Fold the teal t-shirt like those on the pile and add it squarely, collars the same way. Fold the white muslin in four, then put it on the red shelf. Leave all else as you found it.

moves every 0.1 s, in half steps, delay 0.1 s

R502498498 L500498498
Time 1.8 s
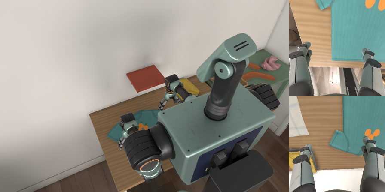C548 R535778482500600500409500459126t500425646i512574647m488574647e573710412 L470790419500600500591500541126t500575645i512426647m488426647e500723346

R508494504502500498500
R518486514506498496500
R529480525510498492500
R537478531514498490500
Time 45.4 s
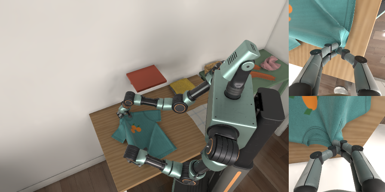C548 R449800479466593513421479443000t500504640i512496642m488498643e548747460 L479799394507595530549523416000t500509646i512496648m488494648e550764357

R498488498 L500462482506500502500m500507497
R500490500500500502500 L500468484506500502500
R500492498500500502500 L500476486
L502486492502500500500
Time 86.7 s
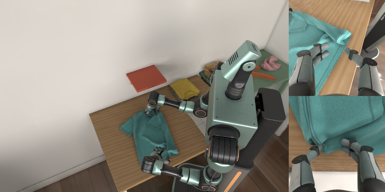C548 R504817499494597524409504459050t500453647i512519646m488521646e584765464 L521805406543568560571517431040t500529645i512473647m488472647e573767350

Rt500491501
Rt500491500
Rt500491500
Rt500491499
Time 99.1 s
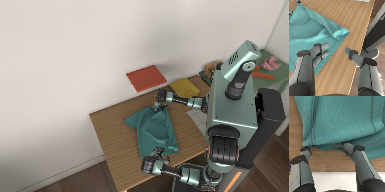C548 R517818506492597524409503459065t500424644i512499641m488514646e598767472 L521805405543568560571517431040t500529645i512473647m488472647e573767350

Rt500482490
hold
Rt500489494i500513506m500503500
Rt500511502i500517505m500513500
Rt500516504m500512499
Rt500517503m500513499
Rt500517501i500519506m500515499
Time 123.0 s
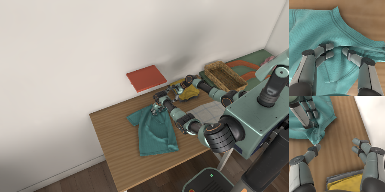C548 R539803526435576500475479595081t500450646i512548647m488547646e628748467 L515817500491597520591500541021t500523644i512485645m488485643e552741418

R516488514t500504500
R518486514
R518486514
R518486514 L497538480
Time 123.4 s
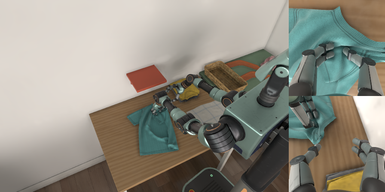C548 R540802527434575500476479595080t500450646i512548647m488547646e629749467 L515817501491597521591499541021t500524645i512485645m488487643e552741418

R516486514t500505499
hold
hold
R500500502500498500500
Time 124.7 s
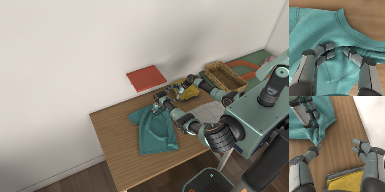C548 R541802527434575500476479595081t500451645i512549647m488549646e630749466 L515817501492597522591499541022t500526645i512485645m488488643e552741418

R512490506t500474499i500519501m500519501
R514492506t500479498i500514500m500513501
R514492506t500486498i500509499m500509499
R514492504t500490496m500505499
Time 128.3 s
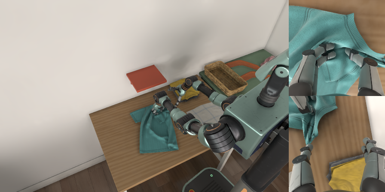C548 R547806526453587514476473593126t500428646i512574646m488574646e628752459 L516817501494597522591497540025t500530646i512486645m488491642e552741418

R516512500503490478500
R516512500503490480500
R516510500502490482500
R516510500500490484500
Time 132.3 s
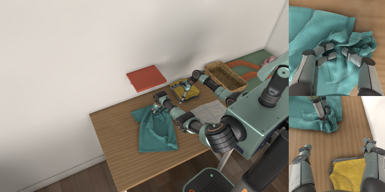C548 R553796525438577490468486594126t500425645i512574646m488574646e636751467 L515818502491597522591499541015t500521643i512485645m488493640e550739420

R492498502496498504500 Lt500499501i500498500m500490505
R492502502 Lt500498501i500499500m500491505
Lt500496501i500501500m500492505
hold
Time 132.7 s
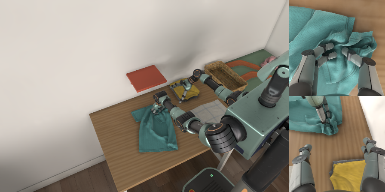C548 R552795524435575487467487594126t500425645i512574646m488574646e637751468 L515818502491597522591499541015t500521643i512484645m488493640e550739420

Lt500495501
Li500501500
Lt500496501
R492504504 Lt500498501
R490506504 Lt500500502i500499501m500490506
R490508506 Lt500501502i500498501
Li500497501m500489506
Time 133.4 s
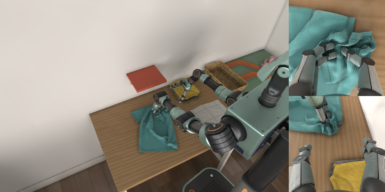C548 R552795524435575487467487594126t500425645i512574646m488574646e636751469 L515818502491597522591499542013t500519642i512485645m488493640e550739420

R492504504 Lt500502502
Lm500488506
hold
Lt500500502i500499500m500490506
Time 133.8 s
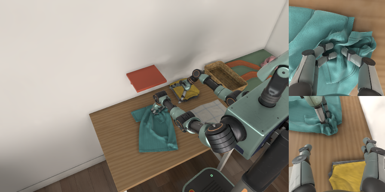C548 R551796525435575487467487594126t500425645i512574646m488574646e636751469 L515818501491597522591499542014t500520642i512483646m488494640e550739420

Lt500498502i500501500
Li500502499m500491505
L495548476t500497501
L495540478t500498501
L495530476t500499501i500499500
L495516476t500500502m500490506
L497502476
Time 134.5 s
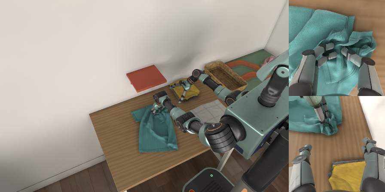C548 R551796525435575487467488594126t500425645i512574646m488574646e636751469 L515818501491597521591499542014t500520642i512485645m488493641e551740419

L501490476t500501502i500498501m500490505
L503482480i500499501
L502476484m500495502
L500474486
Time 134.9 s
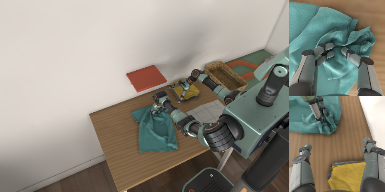C548 R550796525435575487467488594126t500425645i512574646m488574646e636751469 L514816498490598519591501542019t500520645i512483646m488485646e554745416

L500480486t500502501i500496501m500495501
L500486488
R500498498 L502504500i500496500
Lm500498500
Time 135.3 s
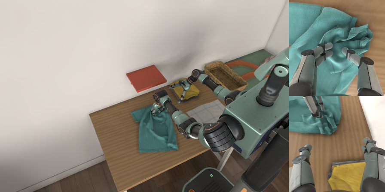C548 R550796525435575487467488594126t500425645i512574646m488574646e636751468 L514812495490598519591501542024t500522645i512481647m488481647e556747413

L500502502
hold
hold
L490488492502498500500t500507500i500494500m500493500
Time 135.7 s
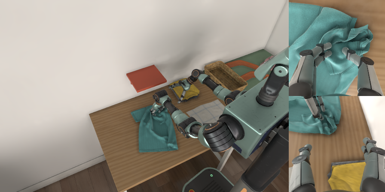C548 R550796525435575487467488594126t500425645i512574646m488574646e636751468 L514813496490598518591502542027t500522646i512479646m488479647e555746414

L478478487504496500500
L464468481506494500500
L457458473508494500500t500502500i500497500
L451446467510494500500
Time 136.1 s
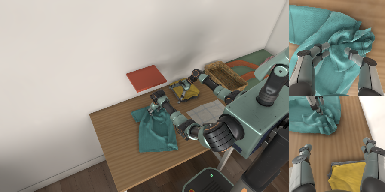C548 R550796525435575487467488594126t500425645i512574646m488574646e636751468 L509808494489597521589500545039t500529646i512473646m488473647e554748412

L451438463510494500500
L455434459510494502500
L461432457510496502500
L469430453510500502500
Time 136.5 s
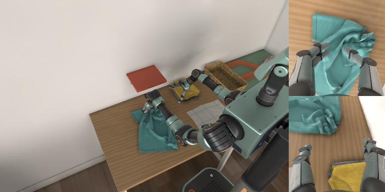C548 R550796525435575487467488594126t500425645i512574646m488574646e636751469 L498794486487595528587498548040t500529646i512472646m488472647e550752405

L475428453510502504500
L481426450508504506500
L489430450508504506500
L495432452508506506500
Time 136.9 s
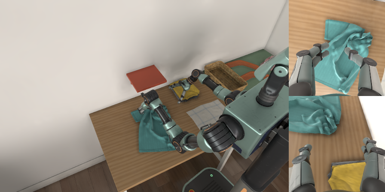C548 R550796525435575487467488594126t500425645i512574646m488574646e636751469 L493779476484592535588498547040t500529646i512472646m488472647e546755396

L501442456506508506500
L505454464504506504500
L507468474502504504500
L504482486
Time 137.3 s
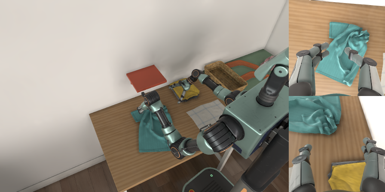C548 R550796525435575487467488594126t500425645i512574646m488574646e636751469 L493768467482590540590499543040t500529646i512472646m488472647e542757389

hold
hold
hold
R492498492t500509500i500491500m500491500
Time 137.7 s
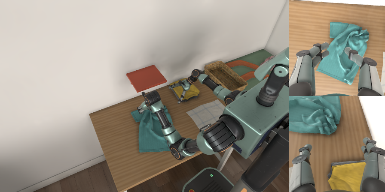C548 R550796525435575487467488594126t500425645i512574646m488574646e636751469 L493767467482590540591500542040t500529646i512472646m488472647e542758388

R482498484502500502500t500512500i500488500m500487500
R475498479504500504500t500512500i500488500m500488500
R471500477504500504500t500509500i500489500m500489500
R469502477504500504500t500507500i500489500m500488500
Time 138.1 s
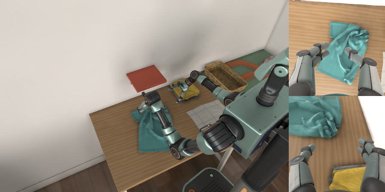C548 R546796522434574488467486593107t500437646i512561647m488561647e634751466 L493767467482590540591500542040t500529646i512472646m488472647e542758388

R469506477504500504500t500506500i500488500m500488500
R467508477506500504500t500506500i500489500m500488500
R469510477506500504500t500507500i500488500m500488500
R473514477506500504500t500507500i500488500m500488500
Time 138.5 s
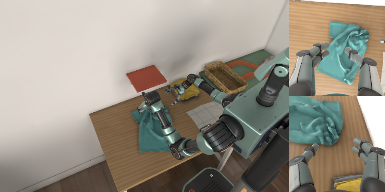C548 R538798518432572491468481593086t500445646i512548647m488548647e630751463 L493767467482590540591500542040t500529646i512472646m488472647e542758388

R474518481506500506500t500508500i500488500m500488500
R476520483506500506500t500509500i500488500m500488500
R480524488506500506500t500509500i500488500m500488500
R482526488506500506500t500509500i500488500m500488500
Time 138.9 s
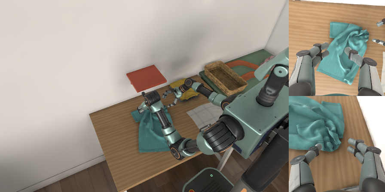C548 R533802514429570493468476592063t500454646i512535647m488534647e628751459 L493767467482590540591500542040t500529646i512472646m488472647e542758388

R486526490506500506500t500510500i500488500m500488500
R490526492506500504500t500512500i500487500m500488500
R494526494504500504500t500512500i500488500m500489500
R494524496504500504500t500512500i500494500m500494500
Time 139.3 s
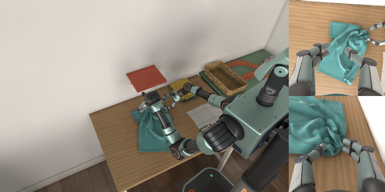C548 R529809512426568496469472591037t500466646i512521647m488520647e627751458 L493767467482590540591500542040t500529646i512472646m488472647e542758388

R498524498504500504500t500513500i500496500m500496500
R498522496504500504500t500513500
R502518498504500502500t500508498i500491498m500492498
R502506498t500503500i500499500m500499500
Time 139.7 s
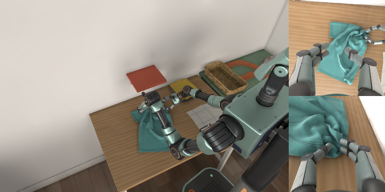C548 R528814512425566498470469590017t500481646i512515647m488515647e626750460 L493767467482590540591500542040t500529646i512472646m488472647e542758388

Rt500506498i500495499m500495499
R502498498t500513496i500492497m500492497
Rt500515494i500490496m500490496
Rt500508497i500494498m500494498
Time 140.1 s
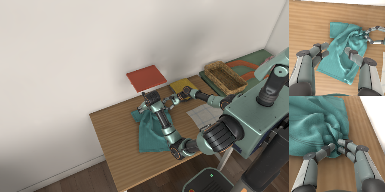C548 R528815512425566498470468590001t500490643i512508645m488508645e626750460 L493767467482590540591500542040t500529646i512472646m488472647e542758388

Rt500501500i500499500m500499500
Rt500497502i500502501m500501501
Rt500496502i500502501m500502501
Rt500496502i500502501m500502501
Rt500496502i500502502m500502502
R502498498m500502502
R502502498t500498501i500502501m500502501
R502506498i500501500
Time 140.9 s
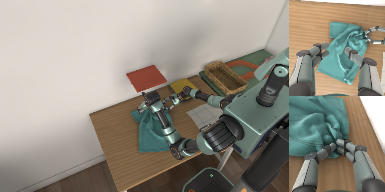C548 R528815512425566498470468590001t500489644i512508646m488508646e626750460 L493767467482590540591500542040t500529646i512472646m488472647e542758388

R502504500
R502502500
R502502498
R504502498
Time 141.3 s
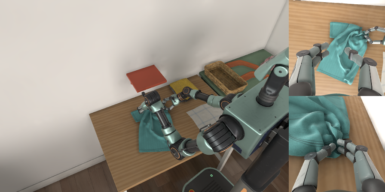C548 R528816512425566498470468590003t500489644i512509646m488509646e625749461 L493767467482590540591500542040t500529646i512472646m488472647e542758388

R504502498
hold
R508500504
R514502510t500499501
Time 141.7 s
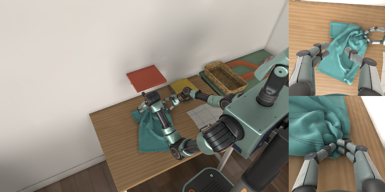C548 R528817512424565498470468590003t500489644i512509646m488509646e625749461 L493767467482590540591500542040t500529646i512472646m488472647e542758388

R518500516
R520500518
R523502521
R525502525
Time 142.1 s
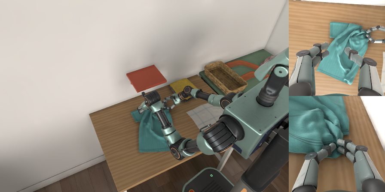C548 R531817515424565498470468590003t500489645i512509646m488509646e627749463 L493767466482590540591500542040t500529646i512472646m488472647e542758388

R525500525
R527500527
R527500525
R525500523
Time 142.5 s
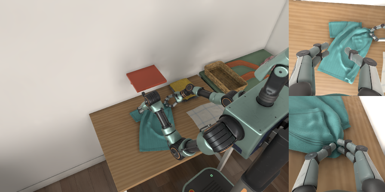C548 R536817521424565498470468590003t500489645i512509646m488509646e629748467 L493767467482590540591500542040t500529646i512472646m488472647e542758388

R523500523
R521500521
R518500516
R514502512
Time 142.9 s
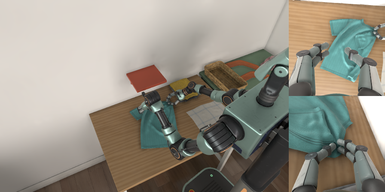C548 R540817525424565498470468590003t500489645i512509646m488509646e631747470 L493766467482590540591500542040t500529646i512472646m488472647e542758388

hold
R506500500
hold
hold
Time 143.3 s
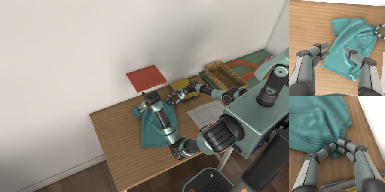C548 R541817527424565498470468590003t500489645i512509646m488509646e632747471 L493766467482590540591500542040t500529646i512472646m488472647e542758388

hold
R502496498
R502490498t500497501i500502501m500502501
R504480496t500491501i500510501m500509501
R506466496498504500500t500485501i500517501m500517501
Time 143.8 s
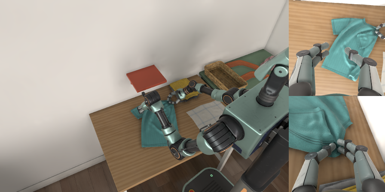C548 R542816528425566498470468590004t500488645i512509646m488509646e632747471 L493767467482590540591500542040t500529646i512472646m488472647e542758388

R510454496498510502500t500485500i500517500m500517500
R516450496496516502500
R524452495494524502500
R528458495492528502500
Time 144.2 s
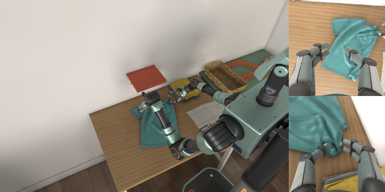C548 R544808527424565502476470592035t500473646i512525647m488525647e636753464 L493767467482590540591500542040t500529646i512472646m488472647e542758388

R528470495492530502500
R528478497492532502500
R528484495492532502500
R528488495492530500500
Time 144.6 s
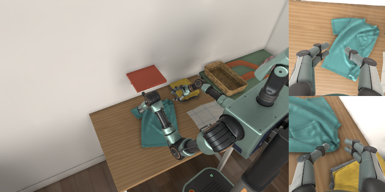C548 R550801527426565515498475597039t500471646i512528647m488528647e641759455 L493767467482590540591500542040t500529646i512472646m488472647e542758388

R526490495492530500500
R524492497494528502500
R522496497494526502500
R518498496494520500500
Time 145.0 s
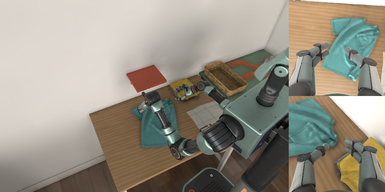C548 R555799526430566527519481596039t500471646i512528647m488528647e644762447 L493767467482590540591500542040t500529646i512472646m488472647e542758388

R514498496496514500500
hold
hold
hold
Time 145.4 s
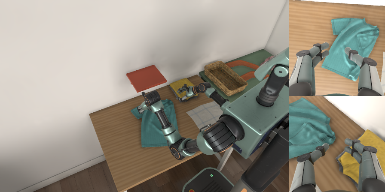C548 R558799526433567533530484594039t500471646i512528647m488528647e645763443 L493767467482590540591500542040t500529646i512472646m488472647e542757388

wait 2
R504496498
R508494496
R508494496
hold
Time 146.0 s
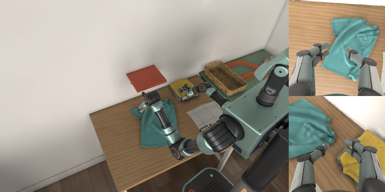C548 R559799526433567533530484594039t500471646i512528647m488528647e645763443 L493767467482590540591500542040t500529646i512472646m488472647e542758388

hold
hold
B501500503
B502498513
B504497527
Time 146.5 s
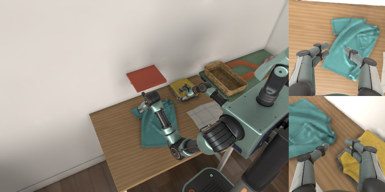C548 R558799525433567532529484594039t500471646i512528647m488528647e645764443 L493766466481590540590500543040t500529646i512472646m488472647e542758388

B507495540
R500498498 B510494553
B511493562
B512492569
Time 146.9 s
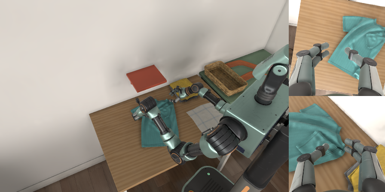C548 R539799519429567523516484597039t500471646i512528647m488528647e638764448 L483766451476590537584500554040t500529646i512472646m488472647e542757382

B512491573
B513491575
B513492574
B512493568
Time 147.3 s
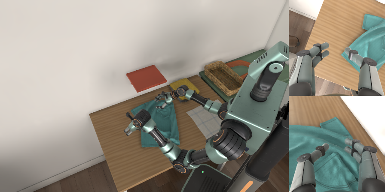C548 R512799503426567507495484599039t500471646i512528647m488528647e624764455 L471766425469590531570500571040t500529646i512472646m488472647e543757370

B511493562
B509494552
B507495540
B504497527
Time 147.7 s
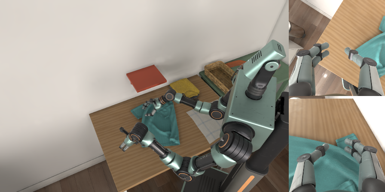C548 R492799486426567494478484596039t500471646i512528647m488528647e610764458 L465767402464590525557500582040t500529646i512472646m488472647e546758360

B502499513
hold
hold
hold
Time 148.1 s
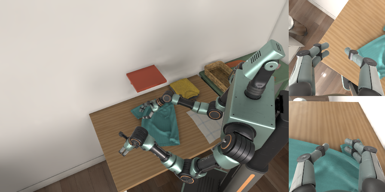C548 R488799482426567492474484595039t500471646i512528647m488528647e606764458 L465767397463590524554500584040t500529646i512472646m488472647e548758357

hold
R500500504500502500500 L506508510500506500500
R496502508500506498500 L511518520498512502500
R494502514500508498500 L517526530498520502500
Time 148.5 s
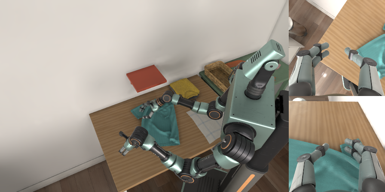C548 R488799483426567492476484596039t500471646i512528647m488528647e606763458 L465768399464590525557500582040t500529646i512472646m488472647e548758357

R492502516498510498500 L521530537498526502500
R492504518500512496500 L521532539498532502500
R490504516500512496500 L521532537498536502500
R492504514500510498500 L519530532496536502500
